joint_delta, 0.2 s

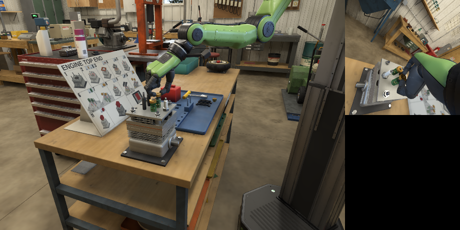R joints 32 -3 62 -50 -21, 687 -134 1007, 16 -17 -97, 95 30 11, 8, tips 17 31 106, 18 62 108, 6 45 65, -10 43 57. Torso joints 924. Base. Camera 917 481 1240, -38 -83 -42, -91 42 -1

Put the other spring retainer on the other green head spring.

R502501496500500492t499502499i501495498m500500500r500500500 B500500500
